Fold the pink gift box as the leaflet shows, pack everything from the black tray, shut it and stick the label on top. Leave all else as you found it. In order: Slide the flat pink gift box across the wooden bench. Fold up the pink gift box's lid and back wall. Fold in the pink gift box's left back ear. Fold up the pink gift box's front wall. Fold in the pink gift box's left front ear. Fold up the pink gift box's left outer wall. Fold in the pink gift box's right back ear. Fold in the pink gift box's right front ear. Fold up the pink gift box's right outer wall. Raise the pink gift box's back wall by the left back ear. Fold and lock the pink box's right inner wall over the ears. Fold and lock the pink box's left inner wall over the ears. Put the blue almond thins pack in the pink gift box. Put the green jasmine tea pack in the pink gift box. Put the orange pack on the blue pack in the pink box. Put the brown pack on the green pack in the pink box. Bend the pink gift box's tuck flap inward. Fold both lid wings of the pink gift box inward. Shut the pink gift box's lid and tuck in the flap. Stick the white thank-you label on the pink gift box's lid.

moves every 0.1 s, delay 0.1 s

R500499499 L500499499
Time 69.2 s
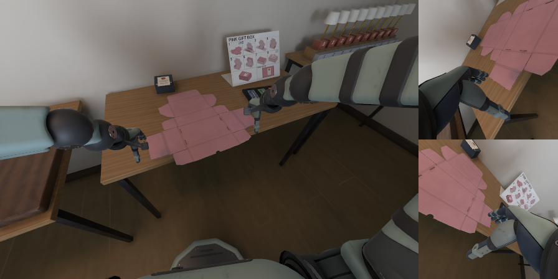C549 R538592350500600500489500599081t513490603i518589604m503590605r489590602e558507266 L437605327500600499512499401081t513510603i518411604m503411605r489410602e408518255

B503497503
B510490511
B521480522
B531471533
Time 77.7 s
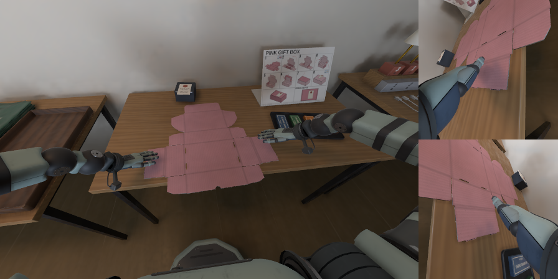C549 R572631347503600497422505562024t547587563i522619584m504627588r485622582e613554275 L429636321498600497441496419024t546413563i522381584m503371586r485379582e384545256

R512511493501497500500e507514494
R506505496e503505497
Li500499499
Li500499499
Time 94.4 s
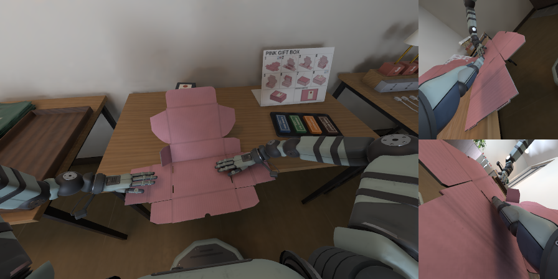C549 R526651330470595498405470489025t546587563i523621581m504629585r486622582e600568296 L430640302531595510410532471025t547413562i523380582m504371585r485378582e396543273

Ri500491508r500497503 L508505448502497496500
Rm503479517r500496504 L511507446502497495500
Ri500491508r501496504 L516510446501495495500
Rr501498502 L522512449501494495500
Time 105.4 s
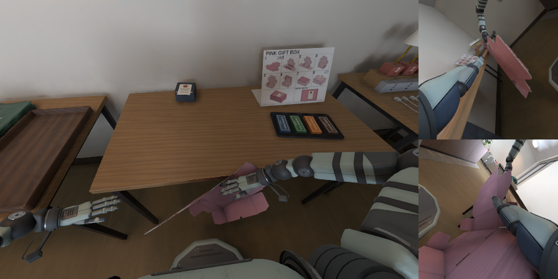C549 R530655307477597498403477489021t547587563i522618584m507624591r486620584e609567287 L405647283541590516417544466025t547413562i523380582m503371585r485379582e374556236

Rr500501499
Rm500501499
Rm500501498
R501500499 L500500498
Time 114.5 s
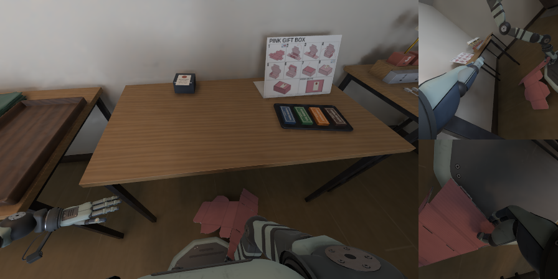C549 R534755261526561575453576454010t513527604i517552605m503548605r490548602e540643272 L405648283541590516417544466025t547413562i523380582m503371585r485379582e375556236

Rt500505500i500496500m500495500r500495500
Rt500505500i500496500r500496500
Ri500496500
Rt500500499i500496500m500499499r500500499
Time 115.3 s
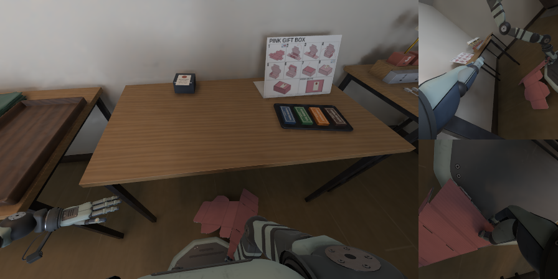C549 R534755261526561575453576454000t513532604i518543605m504543606r490544602e540643272 L405648283541590516417544466025t547413562i523380582m503371585r485379582e375556236

Rr501494497
Rt505532482m501488493
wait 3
R503491502497500500500
R507480504494500499500e508486529
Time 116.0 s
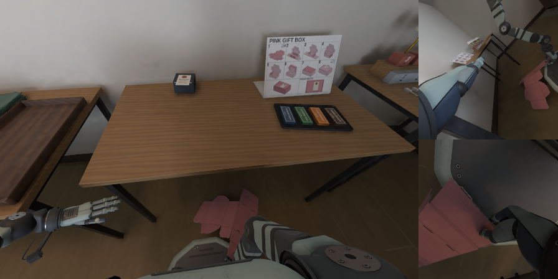C549 R534755261526562574454576454000t512534604i517543604m503543606r490544602e540643272 L405648283541590516417544466025t547413562i523380582m503371585r485379582e375556236

R510471508492501497500e511479539
R512467509491501497500e512475540
R512464510491501497500e512472539
R512464509490501497500t503530483i500481490r500498499e513470535
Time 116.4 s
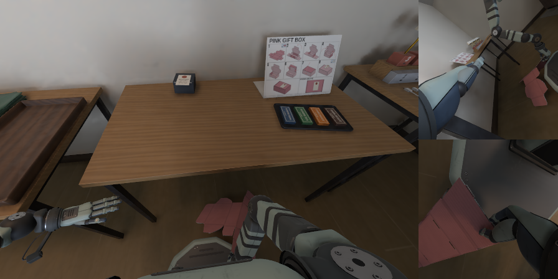C549 R538743264529569566456571445000t514535604i517545605m503542605r490541601e543635286 L405648282541590516417544466025t547413562i523380582m503371585r485379582e375556236

R512464509490502497500e514468532
R513465510490502499500e515467530
R514466512490502501500e517464528
R515466513491502502500e520462525
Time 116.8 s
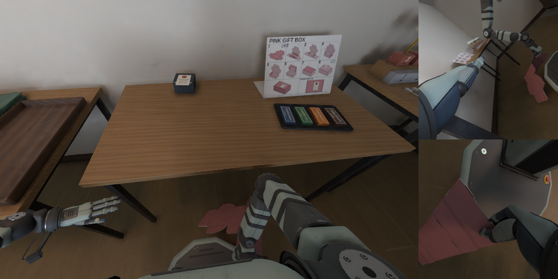C549 R543728267532577555456563436000t514534604i516545605m503542605r490541601e549621300 L405648282541590516417544466025t547413562i523380582m503371585r485379582e375556236

R516466513491502503500e524459522
R517466513490502505500
R517467515490503506500
R516467515491503507500
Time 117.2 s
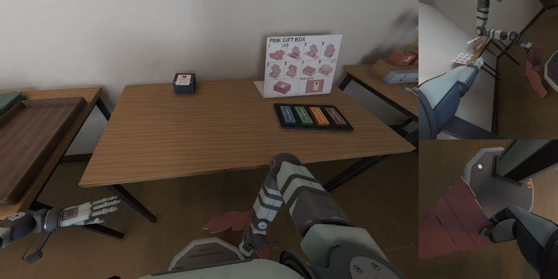C549 R549714272529586541451551430000t514534604i516545605m503542605r490541601e559604310 L405648282541590516417544466025t547413562i523380582m503371585r485379582e375556235

R516467515491503507500t502530482
R516466514491504508500
R516466514490505508500e535458494
R515467514490506508500
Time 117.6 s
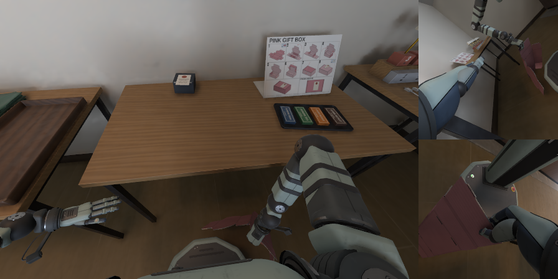C549 R555700278521594528442535427000t514535604i516545605m503542605r490541601e572586312 L405648282541590516417544466025t547413562i523380582m503371585r485379582e375556235

R515466515490506509500
R514466514490507510500
R513465514490508510500t501530483r500499500
R512466514490509510500
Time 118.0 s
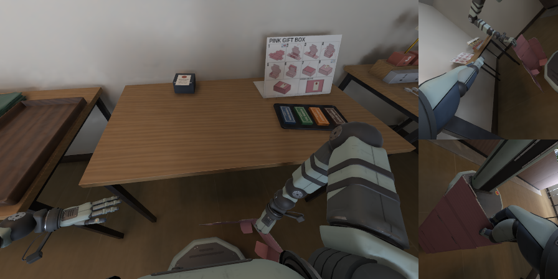C549 R560686283510599511431515429000t514535604i516545605m503542605r490540601e585569307 L405648282541590516417544466025t547413562i523380582m503371585r485379582e374556235

R511467513490510510500
R509470511491511510500
R507474509493513509500
R504478507494514508500
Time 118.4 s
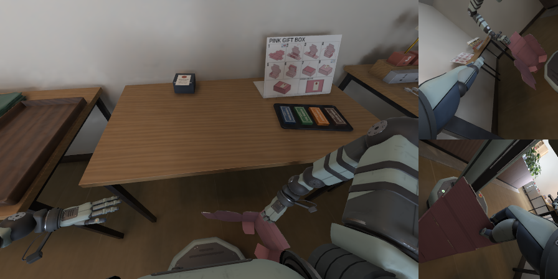C549 R563673288496600498420495440000t513535604i516545605m503542605r490541601e594558299 L405648282541590516417544466025t547413562i523380582m503371585r485379582e374556235

R502480506495514508500
R501484504496512507500
R501490502497508504500
Rt500530483i500480489r501498499
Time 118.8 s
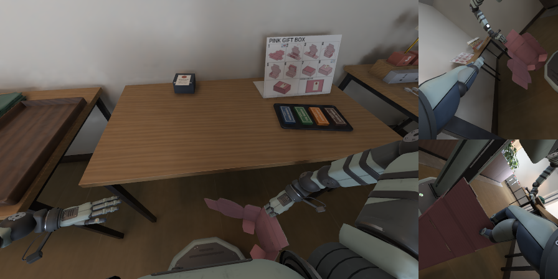C549 R563666290485599493411483457000t513535604i516545605m503542605r490541601e603556290 L405648282541590516417544466025t547413562i523380582m503371585r485379582e374556235

hold
hold
hold
B499500500
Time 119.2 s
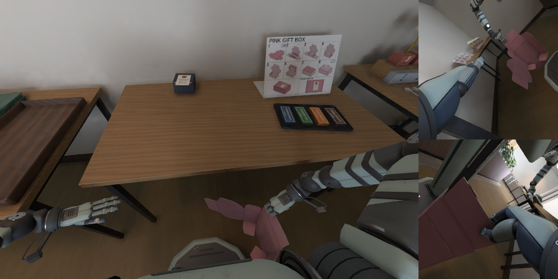C549 R563665290484598492411482458000t513535604i517545605m503542605r490541601e604556289 L405648282541590516417544466025t547413562i523380582m503371585r485379582e374556235

B492500500
B480500500
B465500500
R500498496 B452500500
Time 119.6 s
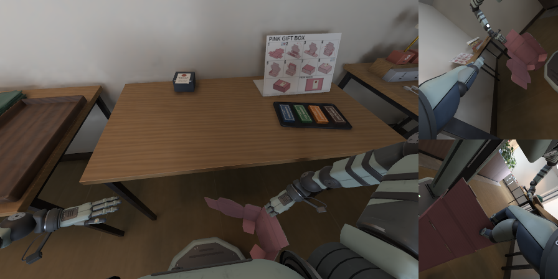C549 R563665289485598492411482458000t513535604i517545605m503542605r490541601e604555289 L405648281541590516417544466025t547413562i523380582m503371585r485379582e374556235

B443500500
B439500501
L500500501 B438500501
B442500500
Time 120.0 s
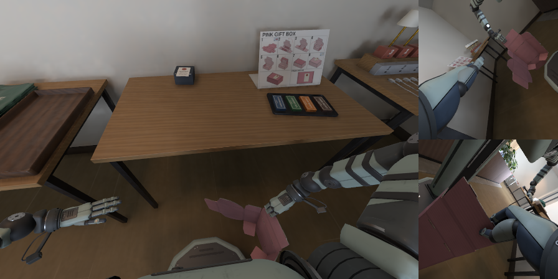C549 R563665290484598492411483458000t513535604i517545605m503542605r490541601e604556292 L405648282541590516417544466025t547413562i523380582m503371585r485379582e374556239

B449500500
Rt499529483r500499499 B460500500
B474500500
hold
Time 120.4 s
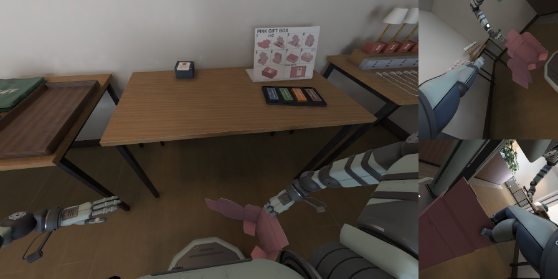C549 R563665291484598492411483458000t513535604i517545605m503542605r490541601e604556292 L404648283541590517417544466025t547413562i523380582m503371585r485379582e374557238

hold
hold
R500499500 L500499500 B499500500
R501494497e500496500 L500494497e500496500
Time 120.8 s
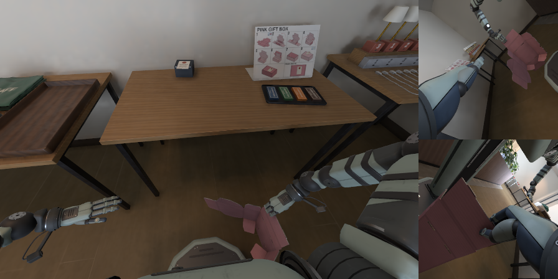C549 R563665290484598492411482458000t513535604i517545605m503542605r490541601e604556288 L405648282541590516417544466025t547413562i523380582m503371585r485379582e374556235

R501489497e500491500 L501489497e500491500
R500486499e500487501 L501486499e500487500
R500483500e500483501 L500483501e500483500
R500478500e500479500 L500478500e500479500
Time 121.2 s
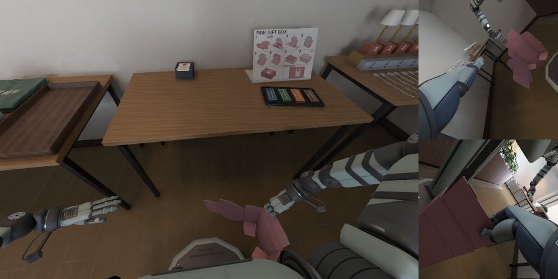C549 R563665290484598492411483458000t513535604i517545605m503542605r490541601e604556289 L405648283541590516417544466025t547413562i523380582m503371585r485379582e374557236

R500473499e500475499 L500473498e501475500
R501473498e500474498 L501473498e501474500
R501475499e500476499 L501475499e501476500
R500477500e500478500 L500477500e500479500
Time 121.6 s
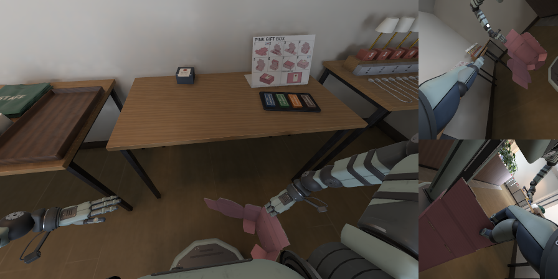C549 R563664290484598492411483458000t513535604i517545605m503542605r490541601e604555289 L405646282541590516417544466025t547413562i523380582m503371585r485379582e375556236

R500478500e500478501 L500478499e500479500
R500478499e500478501 L500478499e500479500
R501477499e500478500 L500477499e500478500
R501478499e500479500 L500478499e500479500
